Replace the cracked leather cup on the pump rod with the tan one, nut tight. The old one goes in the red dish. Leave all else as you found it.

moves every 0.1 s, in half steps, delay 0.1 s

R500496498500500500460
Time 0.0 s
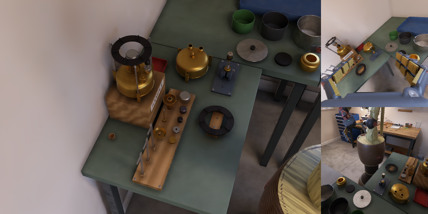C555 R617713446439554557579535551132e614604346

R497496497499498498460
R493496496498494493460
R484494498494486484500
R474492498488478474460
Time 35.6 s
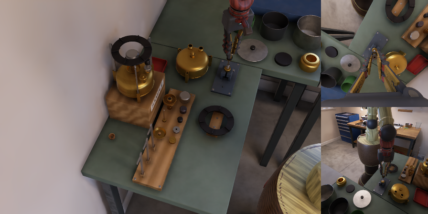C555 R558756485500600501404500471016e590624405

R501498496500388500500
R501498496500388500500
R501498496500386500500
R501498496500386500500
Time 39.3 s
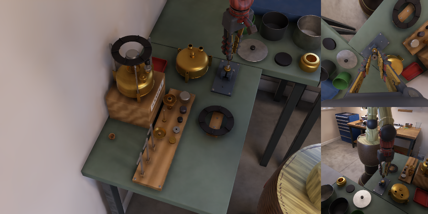C555 R558756484500600501407501463024e590625405

R501496496500614500500
R501496496500614500500
R501496496500614500500
R501498496500614500500
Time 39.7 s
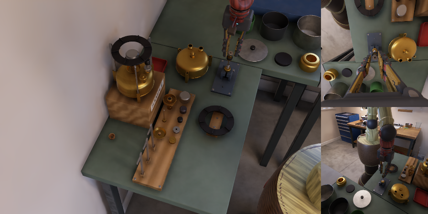C555 R558756484500600501406500534024e590624405

R500498498500614500500
R499496498500614500500
R499496498500612500500
R499496496502612499500
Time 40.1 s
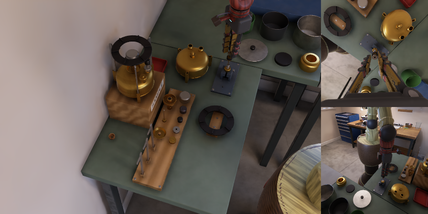C555 R558756484500600500471500596024e590625405

R501496496502614499500
R501496496500614500500
R500496498500610500488
R500498500500592500500
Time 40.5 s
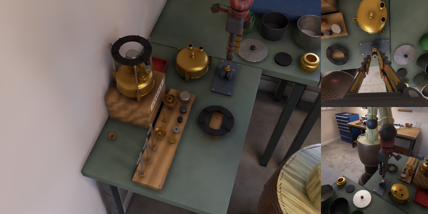C555 R558756484500600500550499586024e590625405

R499496498502564500500
R501496496500516500500
R501496496500468500500
R500498498500430500500
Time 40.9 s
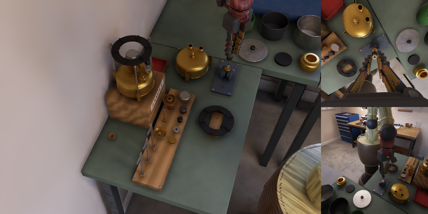C555 R558756484500600500575499567017e590625405

R501496496500408500500
R501496496500400500495
R501496496500398500500
R501496496500398500500
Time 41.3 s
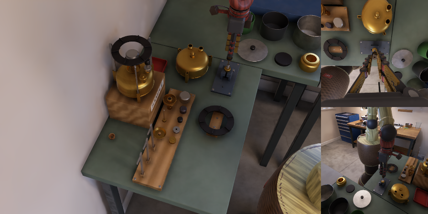C555 R558756484501600501518499598016e590625405

R501496496500398500500
R501496496500398500500
R501496496500396500500
R501496496498396500500
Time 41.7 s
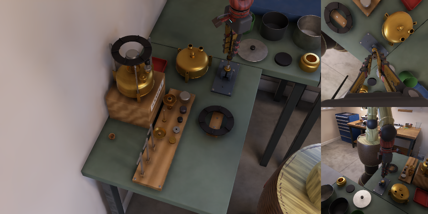C555 R558755484501600501447499585016e590624405

R501496496498398500500
R501496496498398500500
R501496496500398500500
R501496496500398500500
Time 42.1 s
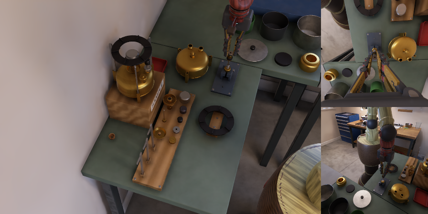C555 R558755485501600501403500526016e590624405

R501496496500396500500
R501496496498396500500
R501496496498398500500
R501496496500398500500
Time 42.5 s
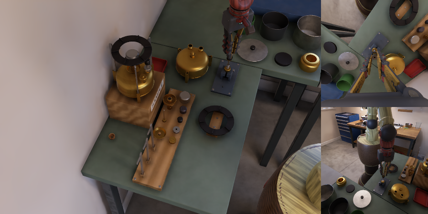C555 R558755485500600501408501461016e590624405

R501494496500402500500
R501492496500418500500
R501492496500440500500
R501494496500466500500
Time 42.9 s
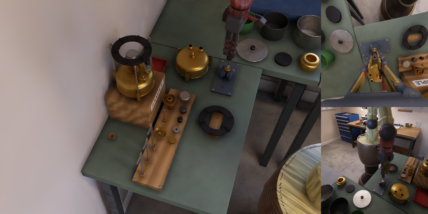C555 R558755485500600501453501412016e590624405

hold
hold
hold
R500486498
R507474498
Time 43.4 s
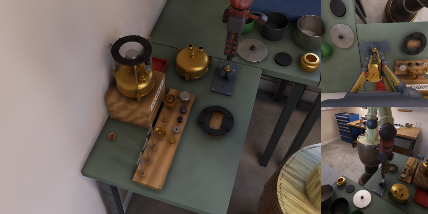C555 R558755484500600501467501406016e590624405

R529470499
R557480501
R580502503
R585528504
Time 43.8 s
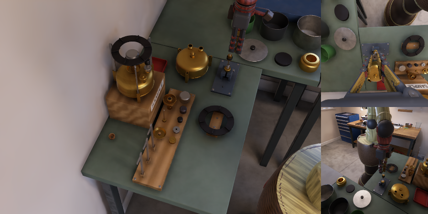C555 R564751485500600501467501406016e594622403

R563564503
R531590499
R509604498
R501604496
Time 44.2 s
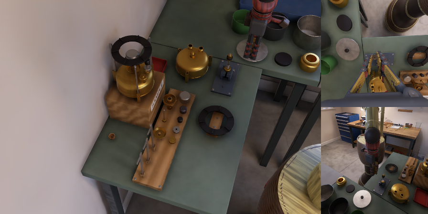C555 R577760485499600500467500406016e597626408

R499594496
R501582496
R501558496
R499538496
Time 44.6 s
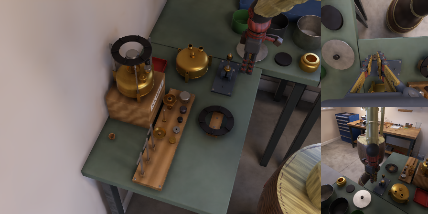C555 R577781486500600500467500406016e595636418

R499518498
R499508496500500500512
hold
hold
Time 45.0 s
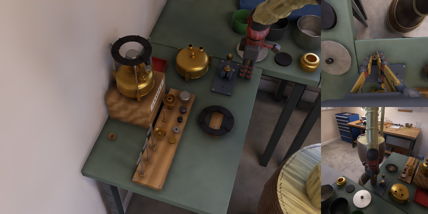C555 R577790485500600500467500406016e594640420

hold
hold
hold
hold
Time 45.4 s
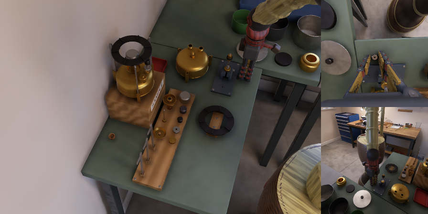C555 R577790485500600500467500406028e594640420

hold
R500488498
R500474498
R500452498500500500497
R501432496
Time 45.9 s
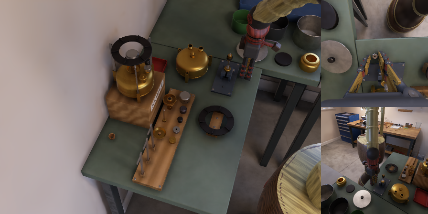C555 R577786486500600500467500406028e594638420

R500412498
R499398498
R499394498
R494396499
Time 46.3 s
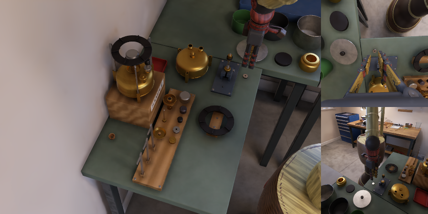C555 R577768485500600501467501406025e597629412

R474406498
R448420496
R421452494
R412486491
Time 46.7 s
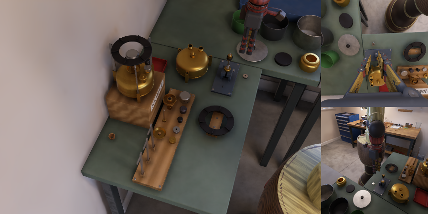C555 R570750485500600501467501406025e597622403

R434520492500500500500
R466536496500500500491
R493536496
R502526499
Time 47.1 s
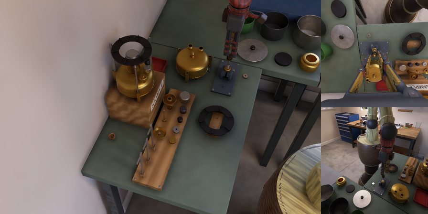C555 R558755485501600500467500406025e590624405

R503516497
R500512498
R499508498
R500506498
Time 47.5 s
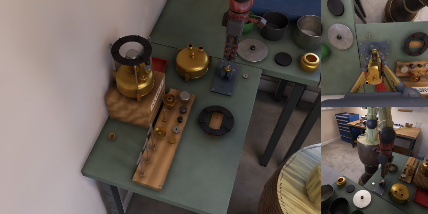C555 R558759485500600500467500406016e589626407

R500504498
R500502498
R501500496502500500492
R501500496500500500492
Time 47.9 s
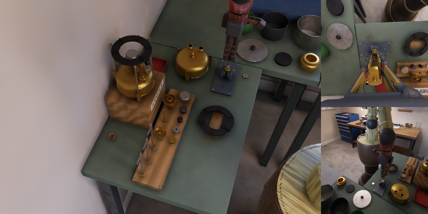C555 R558760485500600500467501406016e589627408

R501500496500500500492
hold
R501500496500500500493
R500500498500500500493
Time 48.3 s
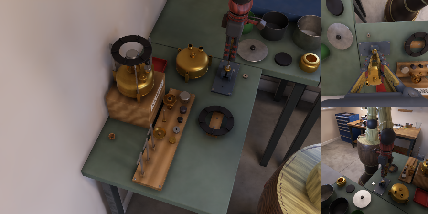C555 R558760485500600501467501406013e589627407

R500500498500500500493
hold
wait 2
R501494496
R501488496
